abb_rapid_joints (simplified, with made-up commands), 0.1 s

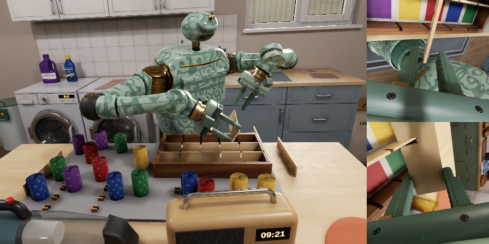R joints 80 79 -70 130 -115 41 -89, 514 -236 154, 62 59 -52, 37 37 85, 43. L joints 107 12 -81 88 153 -101 62, 421 -87 193, -37 -35 -86, -63 -59 51, 26. Torso joints 277. Base. Camera 1014 -837 504, -73 58 -37, 63 77 -4
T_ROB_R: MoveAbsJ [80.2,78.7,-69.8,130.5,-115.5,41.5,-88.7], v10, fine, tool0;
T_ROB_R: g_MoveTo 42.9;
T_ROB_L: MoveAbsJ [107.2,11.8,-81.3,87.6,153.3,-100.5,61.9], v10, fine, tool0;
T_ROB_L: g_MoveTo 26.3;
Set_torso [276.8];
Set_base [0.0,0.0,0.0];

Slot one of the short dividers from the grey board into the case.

T_ROB_R: MoveAbsJ [80.2,78.8,-69.7,130.5,-115.4,41.6,-88.5], v10, fine, tool0;
T_ROB_R: g_MoveTo 33.9;
T_ROB_L: MoveAbsJ [106.5,11.7,-81.5,88.1,152.2,-99.6,61.9], v80, fine, tool0;
Set_base [0.0,0.1,0.0];
